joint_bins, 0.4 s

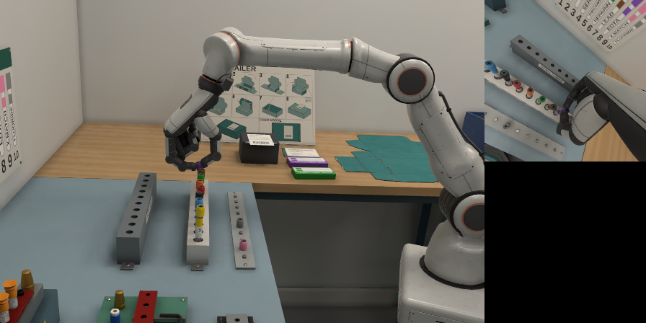R joints -13 28 63 -20 82 -34, 695 178 107, -27 -12 -96, 88 37 -29, 2, tips 24 49 154, 26 81 156, 10 64 89, -15 61 79, -31 59 73. Torso joints 337. Camera 268 1184 514, 29 -90 -33, -95 -32 6

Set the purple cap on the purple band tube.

131 94 185 163 57 142 1 128 128 128 128 128 128 128 128 128 128 128 128 128 128 128 128
